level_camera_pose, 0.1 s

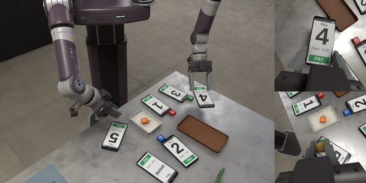R -76 637 634, 55 78 29, 46 0 -89, 25. L 293 668 818, 5 81 -58, -100 0 -9, 67. Camera 1592, 1 65 76, 100 -1 0
R481659408555578529546500411025 L573667454505581442400500491067

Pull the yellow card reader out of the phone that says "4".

R478659406556578528544500410014 L578669452515581444403500475055
